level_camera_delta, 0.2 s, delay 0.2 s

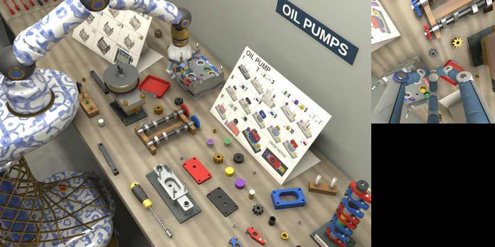R -18 1088 1229, -3 100 0, -92 -2 38, 20, tips 0 -16 146, 16 8 146, -17 10 146. Base. Camera 1236, 0 74 67, 100 -1 0

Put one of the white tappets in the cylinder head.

R544524581501490499486t500512494i484491490m516492491 B500500500
